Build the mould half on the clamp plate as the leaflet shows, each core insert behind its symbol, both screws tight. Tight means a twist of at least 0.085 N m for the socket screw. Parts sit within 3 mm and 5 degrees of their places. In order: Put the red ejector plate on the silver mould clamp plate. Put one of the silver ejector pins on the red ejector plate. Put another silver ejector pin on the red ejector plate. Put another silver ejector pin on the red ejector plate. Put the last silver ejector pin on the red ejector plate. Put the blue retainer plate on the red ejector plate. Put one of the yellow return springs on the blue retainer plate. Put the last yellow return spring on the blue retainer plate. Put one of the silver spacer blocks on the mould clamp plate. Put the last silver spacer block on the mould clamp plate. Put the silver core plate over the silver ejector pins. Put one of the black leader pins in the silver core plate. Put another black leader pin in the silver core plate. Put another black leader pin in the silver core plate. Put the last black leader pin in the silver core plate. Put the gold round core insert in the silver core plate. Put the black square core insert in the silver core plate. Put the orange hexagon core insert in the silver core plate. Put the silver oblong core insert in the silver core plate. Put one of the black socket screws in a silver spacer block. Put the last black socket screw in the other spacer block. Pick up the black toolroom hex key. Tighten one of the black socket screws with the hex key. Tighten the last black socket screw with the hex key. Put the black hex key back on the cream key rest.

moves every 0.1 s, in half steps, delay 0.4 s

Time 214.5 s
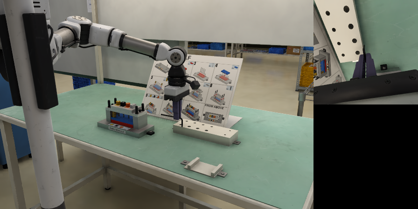C517 R516594513500600500453500412004e429512521

R440462531500394500500
R439468529500396502500
R438470531498396500500e439484489
R438474531498396500500e435500491
R436478531500394500500e437494487
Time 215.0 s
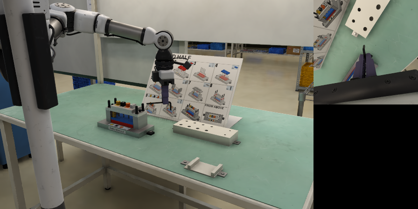C517 R503581519500600500535500406004e415501519

R438482531500394502500e441504489
R438484531500394502500e441502487
R436486531498394500500e445496483
R436488531500396500500e441500481
R436492531500396500500e443506481
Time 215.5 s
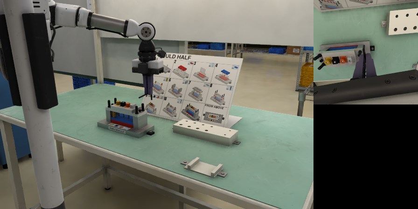C517 R487575526500600500595500470004e399498516

R436496531500396502500e449498479
R436500531498394502500e459482476
R438504531498396500500
R443512529500406500500
R453522524500418500500
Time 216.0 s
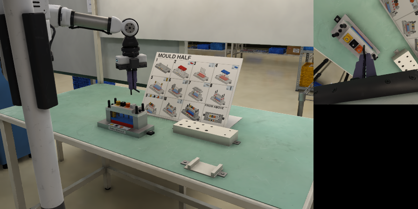C517 R473572534500600500587500549004e388499513

R469526516500438500500
R482526509500458500500
R494516502500480500500
R498508500
hold
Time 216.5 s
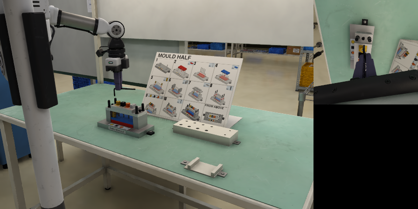C517 R459575540500600499524501597004e379495507

hold
R500500500500500500500
R500506502500498500500
R498520504500496500500
R498526504500496500500
R500520504
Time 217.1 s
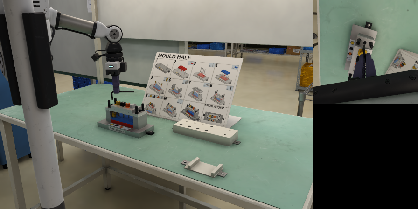C517 R457578541500600499511501599004e378495507

R500510502500498500500
R500504500
R500504498
R500504500
R500506500
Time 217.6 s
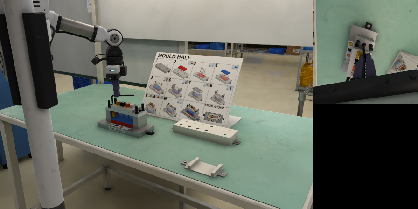C517 R457582542500600499509501600004e378497508

R500506500
R500506500
hold
R500502500
hold
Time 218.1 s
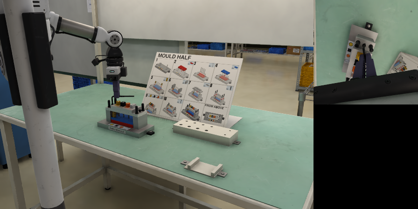C517 R457584542500600499509501600004e378498508

hold
R500502496500526500500
R497502490500556500500
R493502486500586500500
R489502485498604500500
R485502485498614500500
R483502487498616500500e476526493
R480502491500616500500
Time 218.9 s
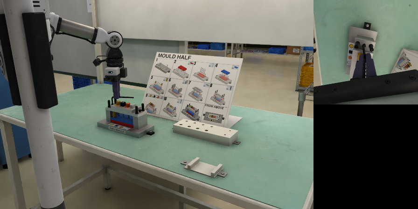C517 R457584541499600499532501595004e377499508

R478502495500616500500
R478500501500616500500
R478500505500616502500
R478500509502614502500
R481500511502614500500
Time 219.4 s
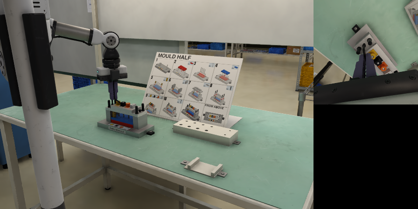C517 R453584537499600499596501526004e371504506

R483500515500616500500
R485500519500616502500
R489500521502616502500
R493500520502614500500
R497500522500614500500
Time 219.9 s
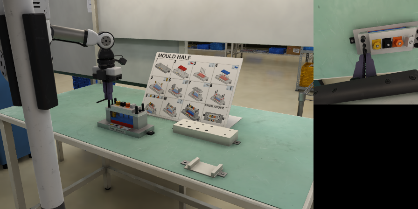C517 R449584538499600499575500433004e367508504

R501500522500616502500
R505500520502616502500
R509500520502616500500
R511500517502614500500
R515500513502616502500
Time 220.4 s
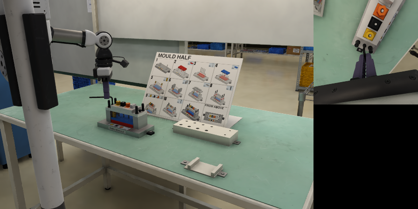C517 R447584543499600500495500400004e367511505

R517500511502616502500
R518500507502616500500
R520500503500614500500
R520500499502614500500
R520500493502616500500
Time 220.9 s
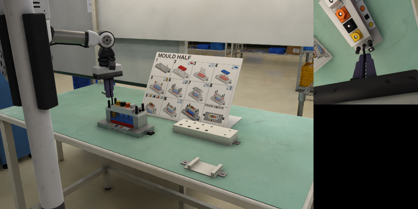C517 R450584547500600500409500460004e370515508

R518500491500614500500
R513500489500598500500
R509500489500576500500
R506494492500544500500
R502490496500514500500
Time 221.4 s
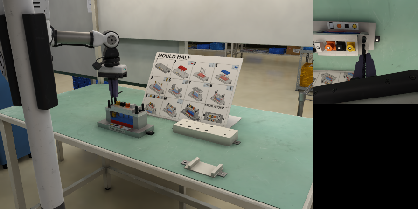C517 R455584547500600500416500555004e373517510

R496486502500474500500
R492488508500440500500
R487494513500408500500e494496496
R485498513500388500500
R480500509500378498500
